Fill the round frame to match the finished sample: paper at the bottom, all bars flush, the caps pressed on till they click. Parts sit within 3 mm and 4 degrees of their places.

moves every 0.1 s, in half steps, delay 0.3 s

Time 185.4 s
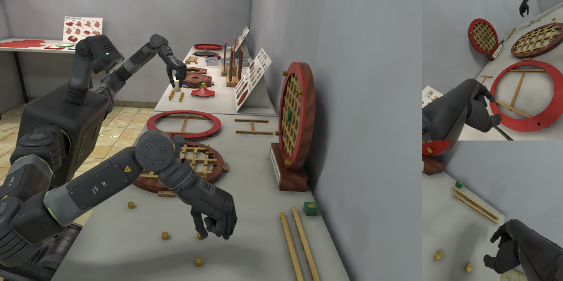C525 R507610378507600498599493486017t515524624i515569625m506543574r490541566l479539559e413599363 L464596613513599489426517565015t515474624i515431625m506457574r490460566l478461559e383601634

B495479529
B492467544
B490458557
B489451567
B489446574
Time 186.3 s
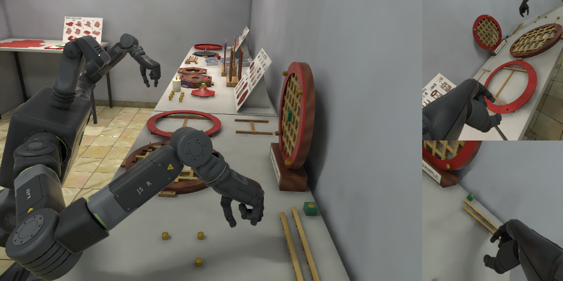C525 R527610392507600499599493511017t515524624i515569625m506543574r490541566l479539559e442599353 L427596609515599492412517545015t515474624i515431625m506457574r490460566l478461559e340601606

B491461553
B493470541
B495482526
hold
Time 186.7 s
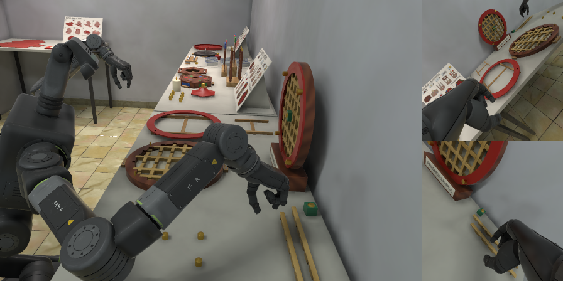C525 R540610405507600501595493530017t515524624i515569625m506543574r490541566l479539559e464599352 L400595598517599495405517527015t515474624i515431625m506457574r490460566l478461559e315601580

hold
hold
hold
hold
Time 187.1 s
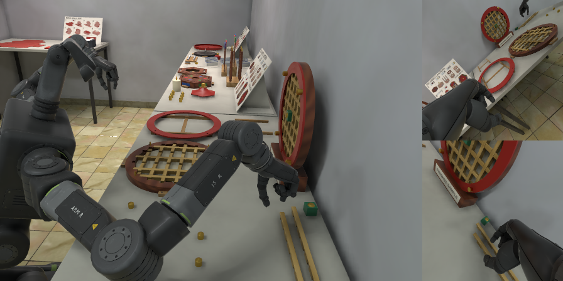C525 R544610411507600501593493536017t515524624i515569625m506543574r490541566l479539559e469599352 L392596595517599496404517521015t515474624i515431625m506457574r490460566l478461559e310601574

hold
hold
hold
R515500486500510500500
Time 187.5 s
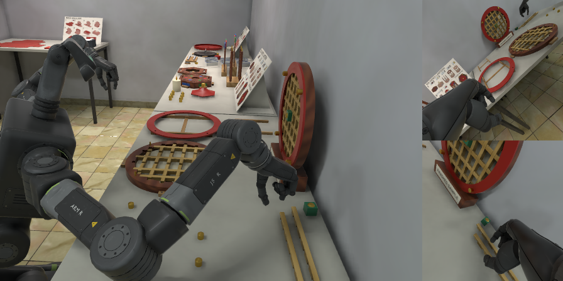C525 R544610411507600501593493536017t515524624i515569625m506543574r490541566l479539559e469599352 L392596595517599496404517521015t515474624i515431625m506457574r490460566l478461559e310601574

R532502471501522502500
R555506453501536502500
R568510444501544502500
R571524441501546502500
R563540447501542502500
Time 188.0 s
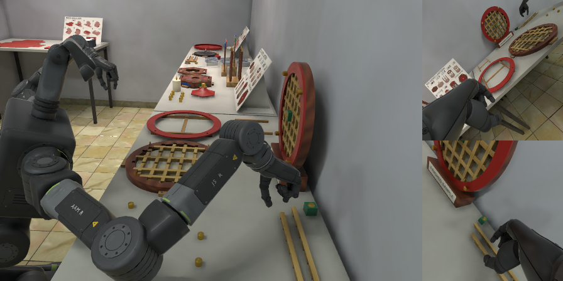C525 R550611406506600501597494525017t515524624i515569625m506543574r490541566l479539559e470599354 L392596595517599496404517521015t515474624i515431625m506457574r490460566l478461559e310601574

R542552464500528500500
R522552480499516498500
R507536492
R501520497
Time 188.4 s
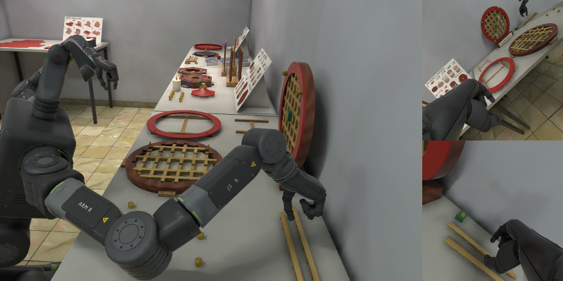C525 R561616398504600500600496500017t515524624i515569625m506543574r490541566l479539559e474601358 L392596595517599496404517521015t515474624i515431625m506457574r490460566l478461559e310601574

hold
R497502499
hold
hold
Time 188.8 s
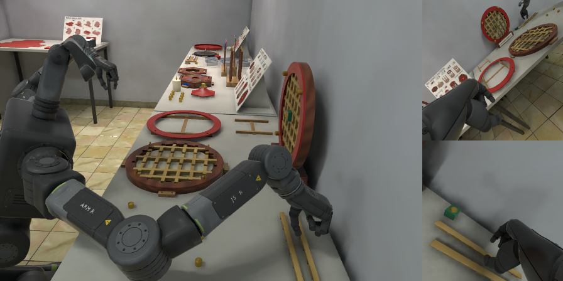C525 R563623396505600500600495496017t515524624i515569625m506543574r490541566l479539559e473602357 L392596595517599496404517521015t515474624i515431625m506457574r490460566l478461559e310601574

hold
R497514499t500504500i499496500
R497528499
R497534499t500504500i500496500
R497526499t500504500i500495500
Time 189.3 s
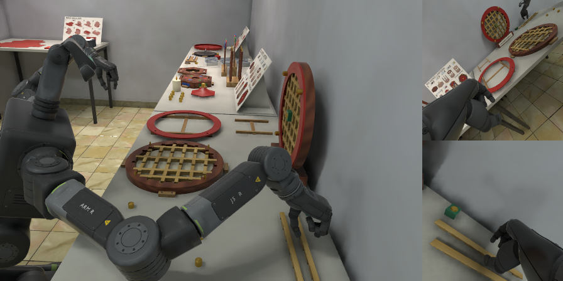C525 R563624396505600500600495496016t515525624i515569625m506543574r490541566l479539559e473603357 L392596595517599496404517521015t515474624i515431625m506457574r490460566l478461559e310601574

R497516499t500504500
R497510499t500504500i500495500
Rt500504500i501495500
Rt500504500i501495500
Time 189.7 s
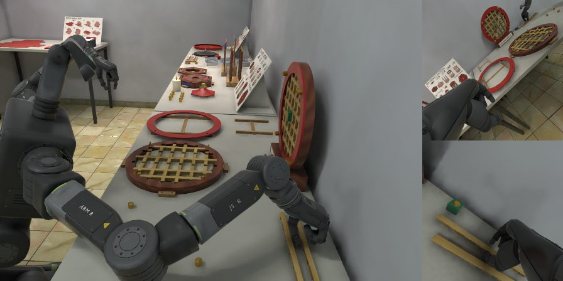C525 R562630396505600499600495496008t515530624i515563625m506543574r490541566l479539559e472604355 L392596595517599496404517521015t515474624i515431625m506457574r490460566l478461559e310601574

Rt500504500i501495500
Rt500504500i500495500
R500498500t500503499i500496499r500500499
Rt501507497i501492497m500500498r500500497l500500498
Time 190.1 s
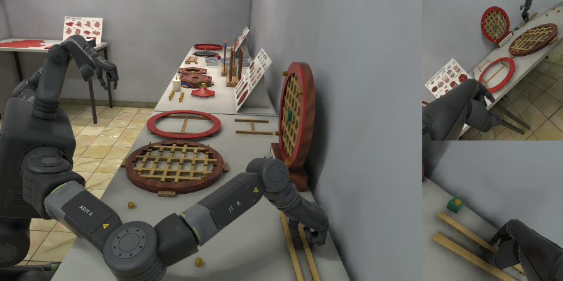C525 R562630396505600500600495496002t515534625i516559626m506543574r490541566l479539559e472604355 L392596595517599496404517521015t515474624i515431625m506457574r490460566l478461559e310601574

Rt501510497i502491496m500500497
Rt501510497m500500497r500500497l501500497
Rt501511497i502491497m500500497r500500497
R499484498m500500497r500500497l501501498
